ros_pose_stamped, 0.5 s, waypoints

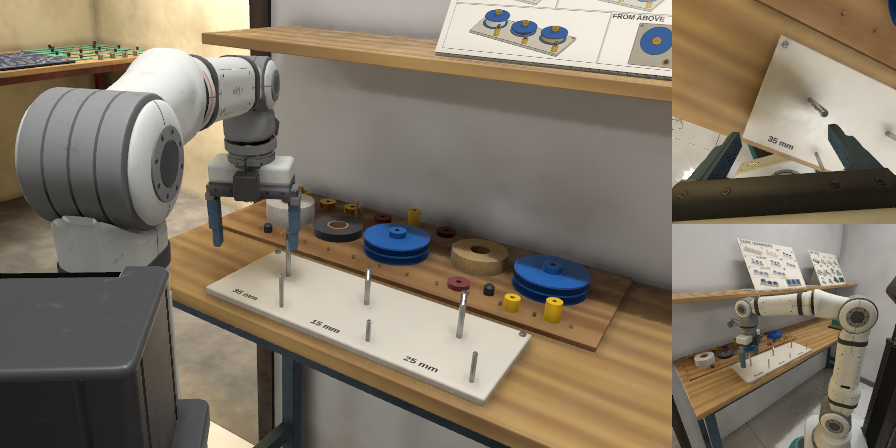R 424 -90 75, 5 -3 -100, -19 -98 2, 100. Base. Camera -397 -123 438, 92 -9 -38, -9 -100 3
pose: {position: {x: 0.4238, y: -0.0897, z: 0.0747}, orientation: {x: 0.995, y: -0.095, z: 0.027, w: 0.010}}
gripper: {position: 0.0996}
base: {forward: 0.0000, left: 0.0000, turn_left: 0.000}

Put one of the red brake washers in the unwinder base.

pose: {position: {x: 0.5208, y: -0.1714, z: 0.0541}, orientation: {x: 0.974, y: -0.208, z: 0.084, w: 0.015}}
gripper: {position: 0.0657}
base: {forward: 0.0003, left: 0.0000, turn_left: 0.000}
